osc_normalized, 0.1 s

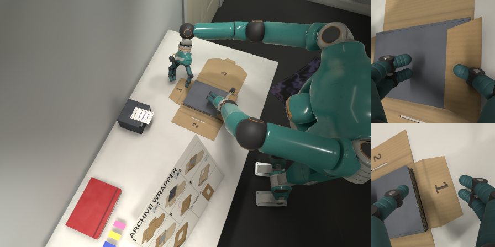R 619 -242 61, 12 58 -81, 77 -56 -29, 74, tips 0 -45 145, 12 46 147, -12 47 147. L 428 -151 44, 11 -59 -80, -86 34 -37, 58, tips 0 37 135, 12 -38 138, -12 -37 138. Base. Camera 509 551 1239, 5 -44 -90, -100 -8 -2

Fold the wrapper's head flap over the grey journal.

[0.031, 0.008, -0.033, 0.018, 0.018, -0.049, -0.05, 0.000, -0.008, 0.008, 0.000, -0.009, -0.012, 0.000, -0.016, -0.013, 0.000, 0.000, 0.000, 0.000, 0.000, 0.000, -0.02, 0.000, 0.000, 0.000, 0.000, 0.000, 0.000, 0.000, 0.000, 0.000, 0.000, 0.000, 0.000]
